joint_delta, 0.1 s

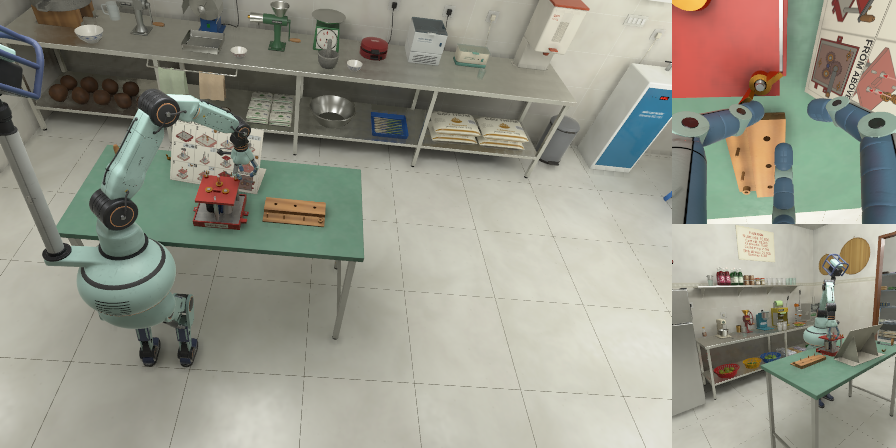R joints 47 29 95 10 47 -20, 369 -389 172, 7 -3 -100, 84 -54 8, 44, tips 0 -28 146, 27 16 146, -26 15 146. Torso joints 279. Base. Camera -1085 -600 1437, 68 -11 -73, -4 -99 11

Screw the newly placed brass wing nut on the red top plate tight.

R490475543490480554501t500499501i500500500m500500500 B500500500
